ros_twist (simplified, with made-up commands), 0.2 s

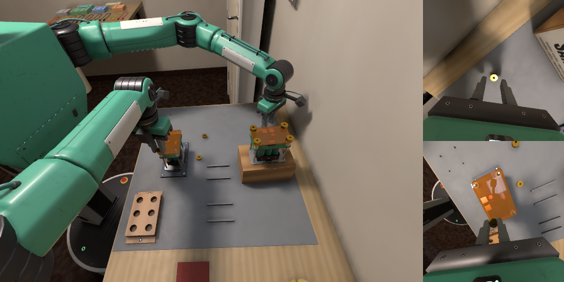R 423 46 120, 0 0 -100, 100 1 0, 18. L 748 305 40, -1 0 -100, -56 -83 1, 33. Base. Camera 707 -286 592, -21 63 -75, 97 24 -7

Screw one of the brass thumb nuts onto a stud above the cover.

right_twist: {linear: {x: -0.004, y: 0.003, z: 0.000}, angular: {x: 0.00, y: 0.01, z: -2.05}}
right_gripper: {position: 0.000}
left_twist: {linear: {x: 0.000, y: 0.000, z: 0.000}, angular: {x: 0.00, y: 0.00, z: 0.00}}
left_gripper: {position: 0.033}
cmd_vel: {linear: {x: 0.000, y: 0.000}, angular: {z: 0.00}}
